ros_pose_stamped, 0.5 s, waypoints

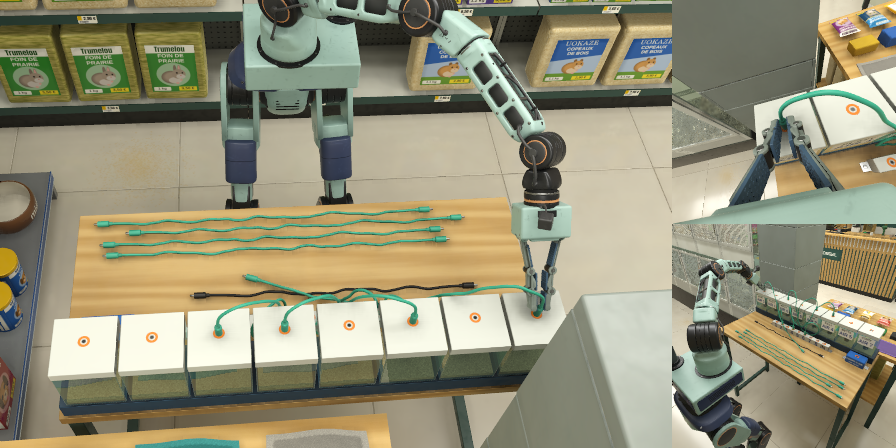R 745 432 1017, 70 1 -71, 1 -100 0, 12. Camera 1407 -89 2280, -56 10 -82, 9 99 6
pose: {position: {x: 0.7446, y: 0.4318, z: 1.0168}, orientation: {x: -0.925, y: -0.003, z: -0.380, w: 0.002}}
gripper: {position: 0.0120}

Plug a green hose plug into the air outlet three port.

pose: {position: {x: 0.7388, y: 0.4314, z: 1.0191}, orientation: {x: -0.925, y: -0.003, z: -0.380, w: 0.002}}
gripper: {position: 0.0242}
